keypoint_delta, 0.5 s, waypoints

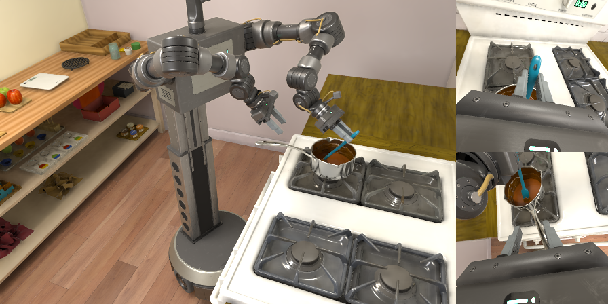R 149 725 1122, 63 77 -3, -29 20 -93, 44. L 386 752 1069, 68 49 -55, -63 0 -77, 18. Base. Camera 1988, -3 60 80, 100 5 0

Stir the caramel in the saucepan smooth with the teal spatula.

R499501500527477470476521530 L551507479488558551473558551 B500500500
